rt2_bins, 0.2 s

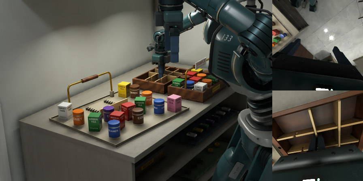R 248 -701 41, 0 0 -100, -63 -78 0, 4. L 334 270 437, 0 0 -100, 0 100 0, 110. Base. Camera 505 1489 776, -5 -94 -35, -100 7 -3

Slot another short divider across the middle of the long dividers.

0 128 128 131 128 128 128 255 128 128 128 128 128 128 0 128 128 128
